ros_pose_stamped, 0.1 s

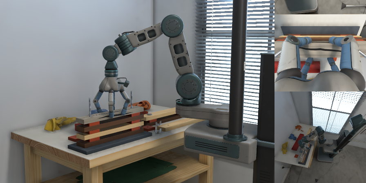R 498 235 981, 0 0 -100, 77 64 0, 81, tips 0 -50 158, 50 0 158, 0 51 158, -51 0 158. Base. Camera -646 1482 1337, 62 -77 -16, -78 -62 0
pose: {position: {x: 0.4979, y: 0.2353, z: 0.9810}, orientation: {x: -0.425, y: -0.905, z: 0.000, w: 0.001}}
gripper: {position: 0.0814}
thumb: {thumb_x: 0.0000, thumb_y: -0.0496, thumb_z: 0.1580}
index: {index_x: 0.0503, index_y: 0.0000, index_z: 0.1580}
middle: {middle_x: 0.0000, middle_y: 0.0508, middle_z: 0.1576}
ring: {ring_x: -0.0509, ring_y: 0.0000, ring_z: 0.1576}
base: {forward: 0.0000, left: 0.0000, turn_left: 0.000}

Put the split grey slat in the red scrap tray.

pose: {position: {x: 0.4978, y: 0.2353, z: 0.9811}, orientation: {x: -0.425, y: -0.905, z: 0.000, w: 0.001}}
gripper: {position: 0.0627}
thumb: {thumb_x: 0.0000, thumb_y: -0.0261, thumb_z: 0.1504}
index: {index_x: 0.0144, index_y: 0.0000, index_z: 0.1458}
middle: {middle_x: 0.0000, middle_y: 0.0149, middle_z: 0.1454}
ring: {ring_x: -0.0141, ring_y: 0.0000, ring_z: 0.1454}
base: {forward: 0.0001, left: 0.0000, turn_left: 0.000}
